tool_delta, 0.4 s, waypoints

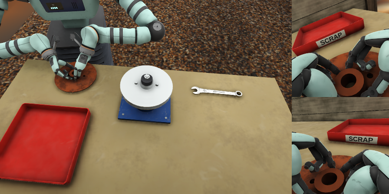R -340 618 546, 76 64 -2, -2 0 -100, 30, tips 12 8 104, 13 66 105, 5 37 63. L -317 617 547, -43 90 1, 3 0 100, 32, tips 13 -9 104, 13 -70 106, 6 -37 62. Base. Camera 638, 2 83 56, 100 -3 0

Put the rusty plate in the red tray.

R500500500500500500495t500504500i500500500m500500500 L500500500500500500492t500493500i500502500m500500500 B500500500
